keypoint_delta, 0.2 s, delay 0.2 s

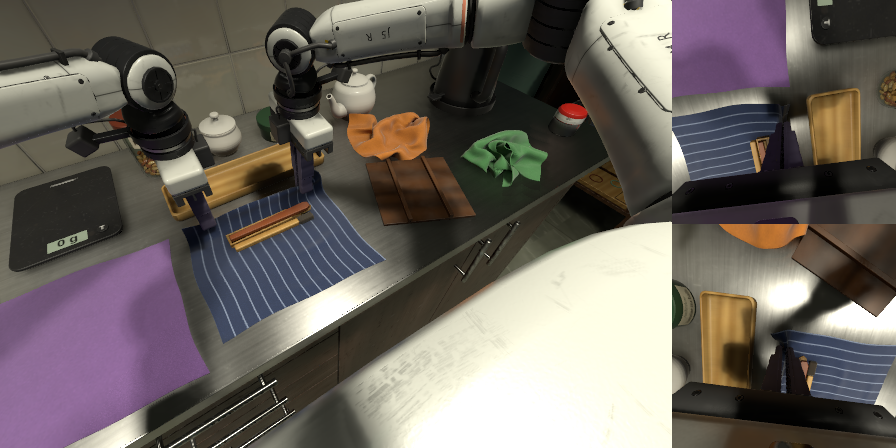R -63 404 442, -4 100 7, 53 9 -85, 7. L -227 402 347, -6 100 8, -53 -10 84, 2. Base. Head -32 50. Camera 1348, 0 77 64, 100 0 0

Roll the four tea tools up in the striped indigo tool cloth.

R519494470486493522481498530 L520495468482492529487499522 B500500500 E501500
